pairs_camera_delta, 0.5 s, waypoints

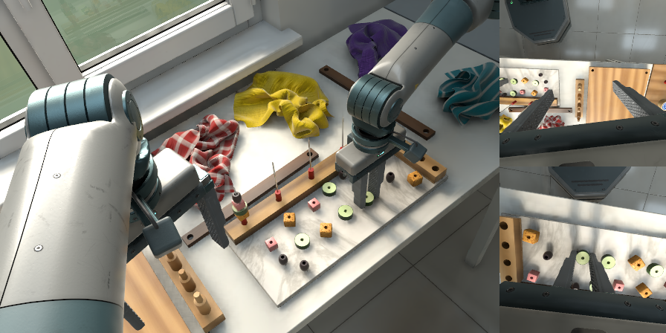R 238 60 898, 15 64 76, -81 52 -27, 28. L -88 133 539, 15 64 76, -69 61 -38, 128. Camera 780, -15 -64 -76

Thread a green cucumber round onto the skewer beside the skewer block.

R: position x=-4 y=-54 z=-31 rotation rx=+0.0 ry=+0.1 rz=-0.1 grip=-3 | L: position x=+0 y=+0 z=+0
